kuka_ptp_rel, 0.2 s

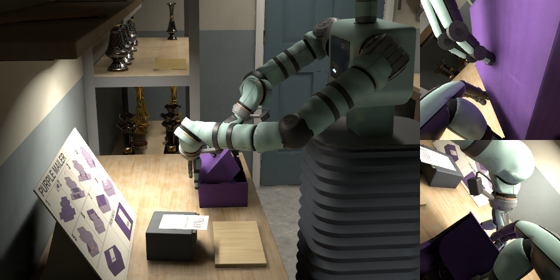R joints 61 12 -65 97 56 -109 109, 437 86 943, 2 0 -100, 98 18 2, 56, tips 13 5 105, 18 74 105, 4 73 105. L joints 52 26 -42 59 107 -81 -40, 528 92 861, -4 0 -100, -6 100 0, 80, tips 12 7 104, 18 -85 105, 4 -86 105. Torso joints 318. Base. Camera 578 1565 1452, -6 -95 -30, -100 7 0

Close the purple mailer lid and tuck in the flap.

R: PTP_REL {A1 -1.84, A2 0.30, A3 -3.09, A4 1.51, A5 -7.21, A6 1.93, A7 1.98}
R: GRIP(41.7)
L: GRIP(79.9)
